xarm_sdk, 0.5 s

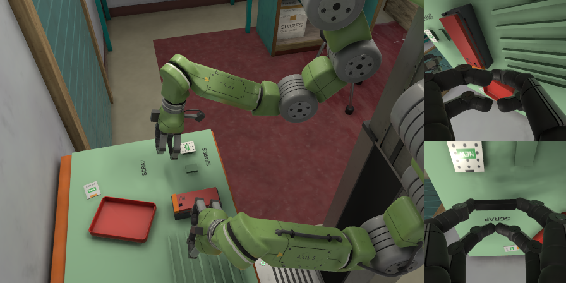R 460 -241 900, 25 3 -97, -5 100 2, 48, tips 18 -31 147, 18 33 147, -18 6 142, -18 -7 142. L 407 31 907, 26 -60 -76, 27 80 -53, 0, tips 0 0 146, 18 -11 108, -18 -11 109, -18 11 109. Base. Camera 434 463 1664, -11 -67 -73, -98 18 -2
right.set_servo_cartesian([459.5, -241.1, 899.9, 179.1, 14.5, -177.6])
right.set_gripper_position(326)
right.move_thumb(18.5, -31.4, 147.0)
right.move_index(18.4, 32.9, 146.7)
right.move_middle(-18.4, 6.4, 141.9)
right.move_ring(-18.4, -7.3, 142.0)
left.set_servo_cartesian([406.9, 30.7, 906.9, -144.8, 22.0, 175.9])
left.set_gripper_position(0)
left.move_thumb(0.2, 0.0, 146.4)
left.move_index(18.4, -11.2, 108.1)
left.move_middle(-18.4, -11.3, 108.6)
left.move_ring(-18.4, 11.2, 108.5)
base.move(0.0, 0.0, 0.0)

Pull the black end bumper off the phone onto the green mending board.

right.set_servo_cartesian([472.9, -262.9, 866.4, 179.6, 13.7, -177.8])
right.set_gripper_position(222)
right.move_thumb(18.5, -16.3, 143.6)
right.move_index(18.4, 11.0, 141.7)
right.move_middle(-18.4, 4.8, 141.4)
right.move_ring(-18.4, -5.2, 141.2)
left.set_servo_cartesian([409.2, 34.0, 906.8, -145.8, 27.4, 176.2])
left.move_thumb(0.3, 0.4, 146.6)
left.move_index(18.4, -11.1, 107.9)
left.move_middle(-18.4, -11.4, 108.5)
left.move_ring(-18.4, 11.3, 108.5)
base.move(0.1, 0.0, 0.0)
